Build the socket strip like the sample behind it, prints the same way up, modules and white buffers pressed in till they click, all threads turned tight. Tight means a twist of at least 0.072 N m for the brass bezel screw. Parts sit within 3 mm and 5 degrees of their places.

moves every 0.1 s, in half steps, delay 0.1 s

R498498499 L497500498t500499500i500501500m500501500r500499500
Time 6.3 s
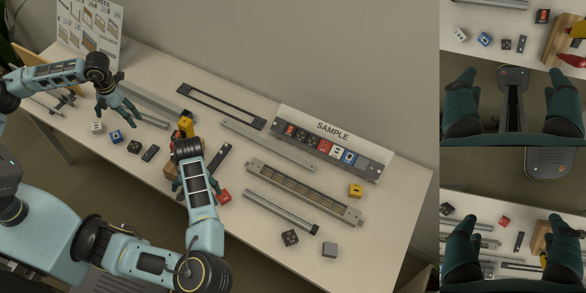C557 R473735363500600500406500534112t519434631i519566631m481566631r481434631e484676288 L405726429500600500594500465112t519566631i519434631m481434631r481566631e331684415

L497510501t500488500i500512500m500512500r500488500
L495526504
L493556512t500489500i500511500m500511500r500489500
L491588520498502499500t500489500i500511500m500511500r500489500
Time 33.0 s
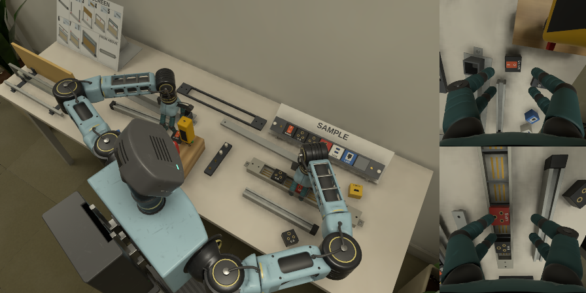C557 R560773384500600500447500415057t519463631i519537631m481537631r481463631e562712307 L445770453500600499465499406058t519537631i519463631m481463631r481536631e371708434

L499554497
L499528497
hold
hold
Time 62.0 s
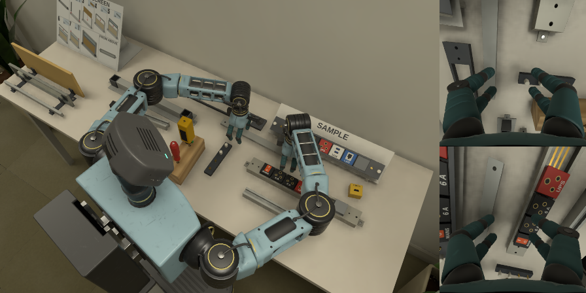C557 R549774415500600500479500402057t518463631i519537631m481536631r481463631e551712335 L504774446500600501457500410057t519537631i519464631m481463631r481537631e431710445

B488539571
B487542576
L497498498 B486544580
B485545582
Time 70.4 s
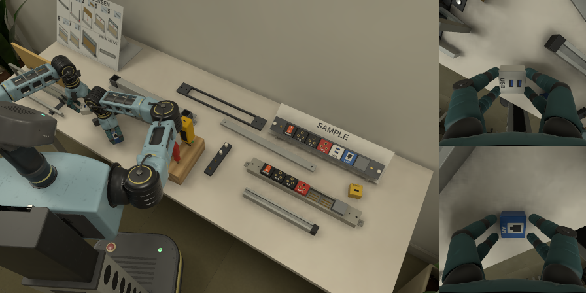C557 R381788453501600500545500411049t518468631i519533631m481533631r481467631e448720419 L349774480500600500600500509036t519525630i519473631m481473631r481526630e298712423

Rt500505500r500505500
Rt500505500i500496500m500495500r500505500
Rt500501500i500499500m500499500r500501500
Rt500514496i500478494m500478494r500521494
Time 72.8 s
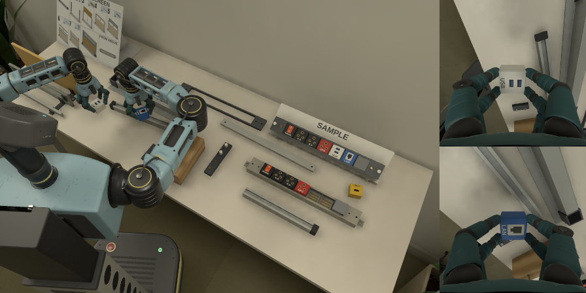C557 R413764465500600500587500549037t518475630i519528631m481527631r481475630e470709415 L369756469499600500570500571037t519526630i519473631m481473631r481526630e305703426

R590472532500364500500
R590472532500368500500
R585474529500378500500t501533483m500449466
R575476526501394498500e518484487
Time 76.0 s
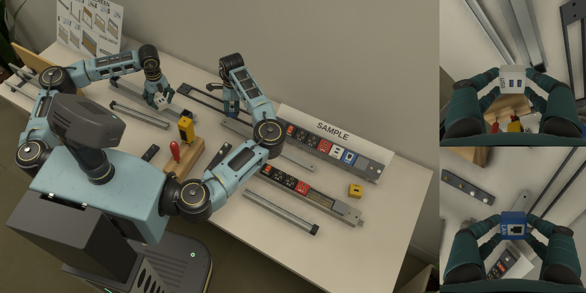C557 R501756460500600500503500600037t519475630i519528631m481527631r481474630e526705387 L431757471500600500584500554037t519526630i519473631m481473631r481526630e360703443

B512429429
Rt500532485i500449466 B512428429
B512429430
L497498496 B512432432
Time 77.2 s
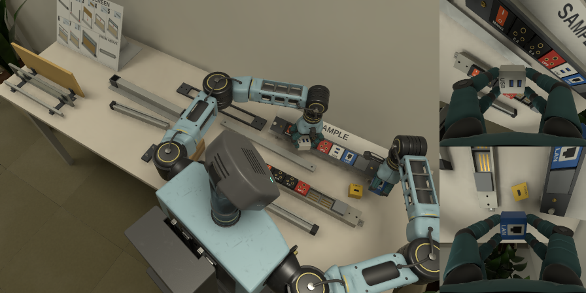C557 R620757378500600500552500586037t519475630i519528630m481527631r481474630e606705303 L565756422500600501600500505036t519526630i519473631m481473631r481526630e488703433

hold
Lt500467485m500551465r500451467
hold
hold
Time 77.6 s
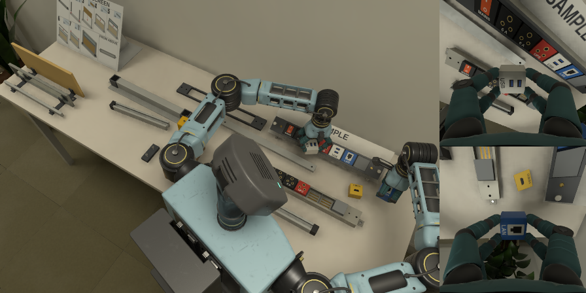C557 R625756372500600500554500584037t519475630i519528630m481527631r481474630e609705297 L571756417500600501600500503036t519526630i519473631m481473631r481526630e495703431

hold
hold
hold
hold
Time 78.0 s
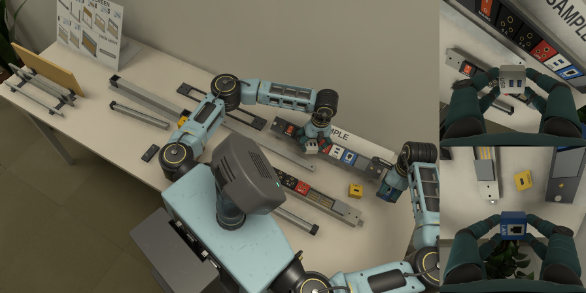C557 R625757372500600500554500584037t519475630i519528630m481527631r481474630e609705297 L571757418500600500600500503037t519526630i519473631m481473631r481526630e495703431

hold
hold
hold
L500504488500492500500
Rt500532486i501449466m501449465r501548469 L500510475500480500500
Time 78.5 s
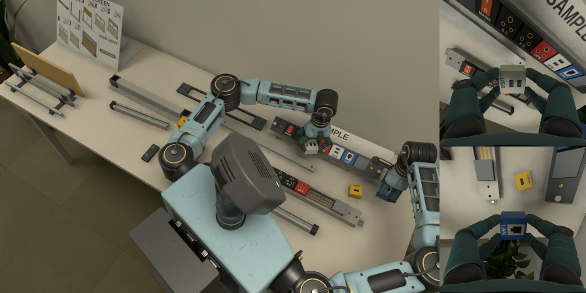C557 R625756372500600500554500584037t519475630i519528630m481527631r481474630e609705297 L571756418500600500600500503037t519526630i519473631m481473631r481526630e495703431

L505524450500460500500
L507536426500440500500
L512550397500416500500
L512560379500400500500
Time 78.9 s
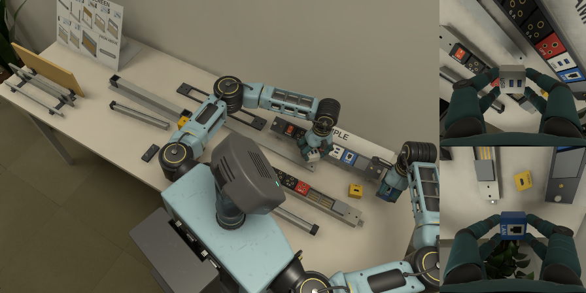C557 R625756372500600500554500584037t519475630i519528630m481527631r481474630e609705297 L572760411500600501598500521037t519526630i519473631m481473631r481526630e497704430

L513562374500396500500
L511556385498404499500
L509546409498424499500
L505536437498446499500
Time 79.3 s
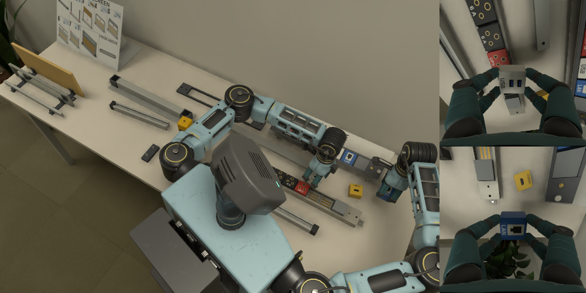C557 R625756372500600500554500584037t519475630i519528630m481527631r481474630e609705297 L574771390500600501568500573037t519526630i519473631m481473631r481526630e505709424

L502528464498468499500
L498520483
Ri501449466m501450465r501548468 L497514494
hold
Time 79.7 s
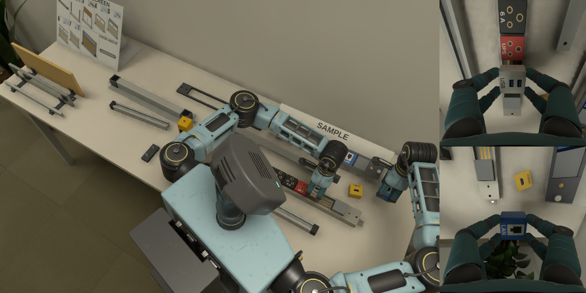C557 R625756372500600500554500584037t519475630i519528630m481527631r481474630e609705297 L575775384500600500553500584037t519526630i519473631m481473631r481526630e508711421

hold
hold
hold
Ri501449466m501450465r501549468 L498502503495500497500
Ri501449466m501450465r501549468 L498508508489500496500
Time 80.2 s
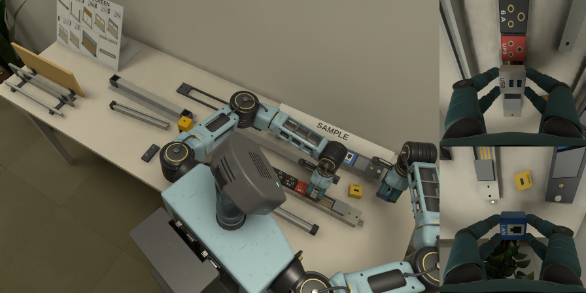C557 R625756372500600500554500584037t519475630i519528630m481527631r481474630e609705297 L575776384500600500553500585037t519526630i519473631m481473631r481526630e508712421

Ri501449466m501450465r501548468 L498518508483500493500
Ri501449466m501450465r501548468 L496524507483500493500
Ri501449466m501450465r501548468 L495526504487500495500
Ri501449466m501450465r501549468 L496524503
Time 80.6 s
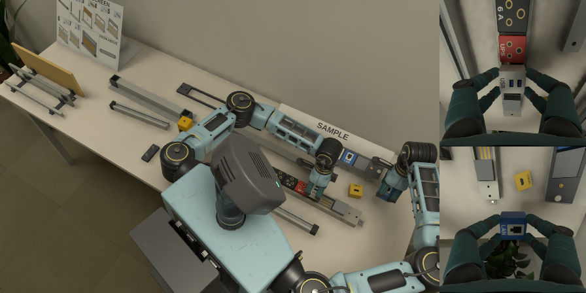C557 R625756372500600500554500584037t519475630i519528630m481527631r481474630e609705297 L575779385503600491553506584037t519526630i519473631m481473631r481526630e506715423

Ri501449466m501450465r501549468 L496518503500500500500
Ri501449466m501450465r501549468 L497514501504500500500
Ri501449466m501450465r501548468 L499514497514500503500
Ri501449466m501450465r501548468 L501518494519500506500
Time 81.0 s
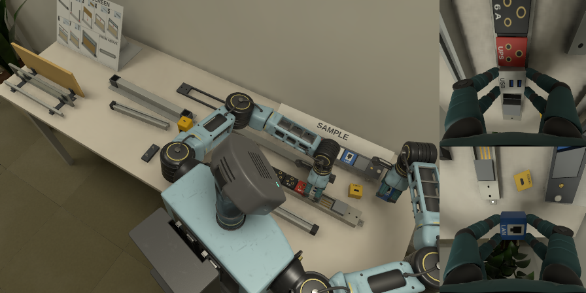C557 R625756372500600500554500584037t519475630i519528630m481527631r481474630e609705297 L575782385503600491554506584037t519525630i519473631m481473631r481526630e505717424

Ri501449466m501450465r501549468 L501524494519500506500
Ri501449466m501450465r501549468 L499530497511500504500
Ri501449466m501450465r501549468 L498534499
Ri501449466m501450465r501548468 L497538501
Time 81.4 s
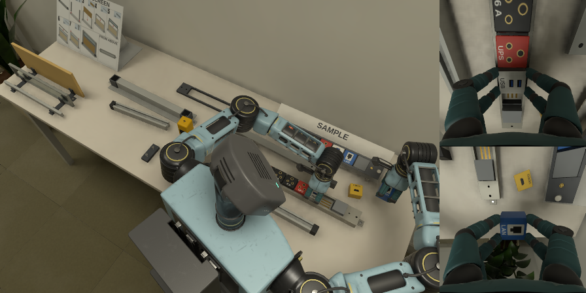C557 R625756372500600500554500584037t519475630i519528630m481527631r481474630e609705298 L575785384500600500553500585036t519525630i519473631m481473631r481526630e508716420

Ri501449466m501450465r501548468 L497534501
Ri501449466m501450465r501549468 Lt500466483m500550467r500452469
Ri501449466m501450465r501549468 L499522502
Ri501449466m501450465r501549468 L499510502
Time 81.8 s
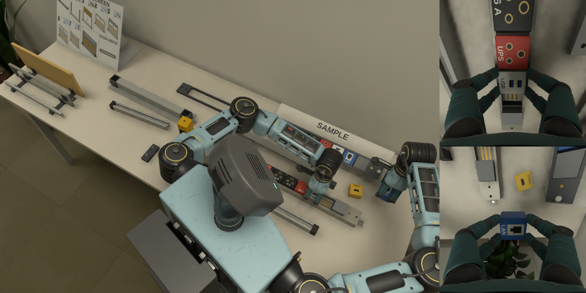C557 R625756372500600500554500584037t519475630i519528630m481527631r481474630e609705298 L575786384501600500553500585036t519526630i519473630m481473631r481526630e509717420

Ri501449466m501450465r501548468 L499502502
Ri501449466m501450465r501548468 L497496501
Ri501449466m501450465r501549468 L497494501
Ri501449466m501450465r501549468
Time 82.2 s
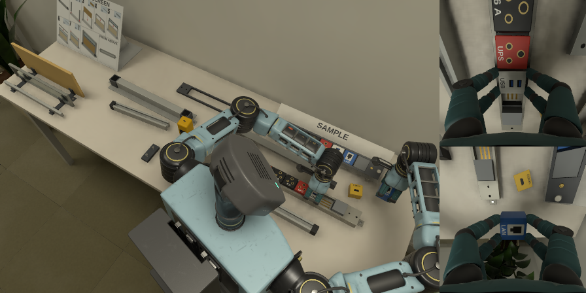C557 R625757372500600500554500584037t519475630i519528630m481527631r481474630e608705298 L575786384500600500553500585036t519525630i519473631m481473631r481526630e509717420

Ri501449466m501450465r502549468
Ri501449466m501450465r502549468
Ri501449466m501450465r502549469
Ri501449466m501450465r502549469
Ri501449466m501450465r502549469 Lt500481494i500530489m500530489r500472489
Rt499532487i501449466m501450465r502549468 L499498502t500501500i500501500m500501500r500501500
Ri502449466m501450465r502549468 Lt500502500i500498500m500498500r500502500
Ri502449466m502450465r502549468 L497498501t500504500i500496500m500496500r500504500
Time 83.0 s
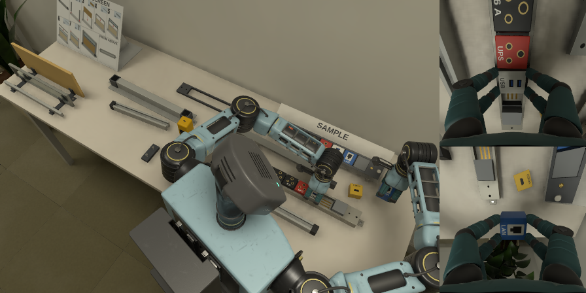C557 R625756372500600500554500584037t518475630i519528630m481527631r481474630e609705297 L575786384500600500553500585038t519526630i519472631m481472631r481526630e508717420

Rt500533486i502450466m502450465r502549468 L497492501t500507500i500494499m500494499r500507500
Rt501533486i502450466m501450465r502549468 L497480501t500508501i500494500m500494500r500508501
R491502500i501450466m501450465r502549468 L497460501t500512501i500489500m500489500r500512501
R478506502i501450466m501450465r502549468 L495440502t500512501i500489500m500489500r500512500
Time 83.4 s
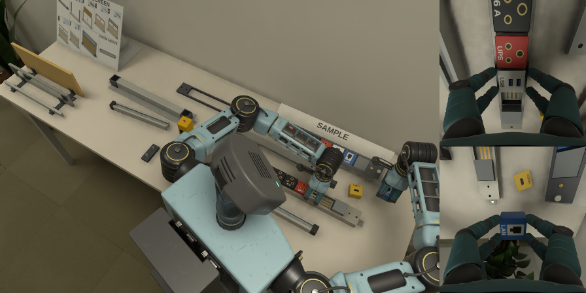C557 R625756372500600500554500584037t518474630i519527630m481527630r481474630e609705297 L575785384500600500553500585051t519533630i519466631m481466631r481532631e508716420

R454516504i501450466m501450465r502549468 L483436514502500501500r500510500
R426528509i501450466m501450465r502549468 L465448533i500495500
R393544512i501450466m501450465r502549468 L438470562
R363556516500498500500i501450466m501450465r502549468 L412484593
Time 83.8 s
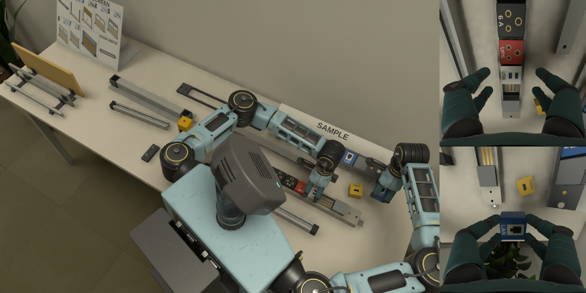C557 R620759373500600500554500584037t518474630i519527630m481527630r481474630e609706297 L573775386500600500553500585072t519544631i519456631m481456631r481544631e506712423

R352562516i501450466m501450465r502549468 L395492611
R353560517i501450466m501450465r502549468 L390496615
R374552512i501450466m501450465r502549468 L404498598
R404540508i501450466m501450465r502549468 L427500574e416490529
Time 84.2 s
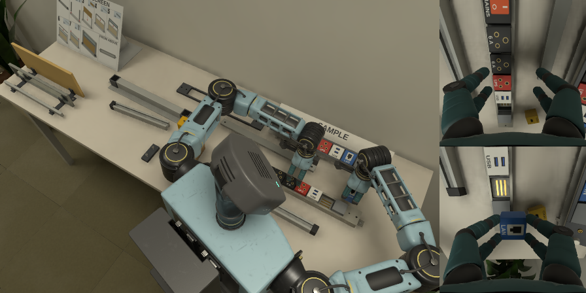C557 R601767376501600500554500584037t518474630i519527630m481527630r481474630e608710300 L561773400501600500553499585073t519545631i519455631m481455631r481545631e489710434

R438530504i501450466m501450465r502549468 L454500545
R468526500i502450466m501450465r502549468 L477500521
R487520499i502450466m501450465r502549468
R497512498i502450466m501450465r502549468
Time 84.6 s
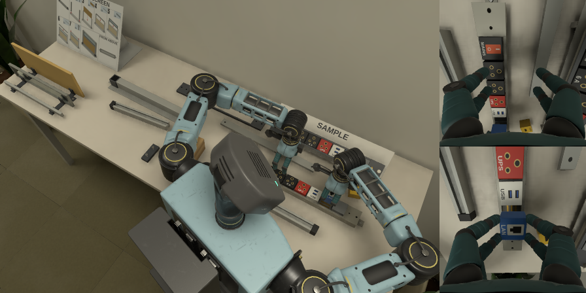C557 R585774378501600500554500584037t518474630i519527630m481527630r481474630e607713304 L550773412501600500553500585073t519545631i519455631m481455631r481545631e478709438

Ri502450466m501450465r502549468 L498498499
Ri502450466m501450465r502549468
Ri502450466m502450465r502549468
Ri502450466m502450465r502549468
Ri502450466m502450465r502549468
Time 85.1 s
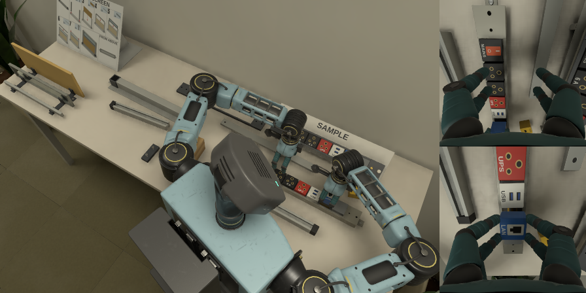C557 R585776377500600500553500584037t518474630i519527630m481527630r481474630e606713305 L549773412500600500553500585073t519545631i519455631m481455631r481545631e477709438

Ri502450466m502450465r502549468
Ri502450466m502450465r502549468
Ri502450466m502450465r502549468
Ri502450466m502450465r502549468
Ri502450466m502450465r502549468
Ri502450466m502450465r502549468
Ri502450466m502450465r502549468
Ri502450466m502450465r502549468
R501500498i502450466m502450465r502549468
R501502498499498506500i502450466m502450465r502549468
R501506498498498512500i502450466m502450465r502549468
R501516498497498519500i502450466m502450465r502549468
R502524497497500519500i502450466m502450465r502549468
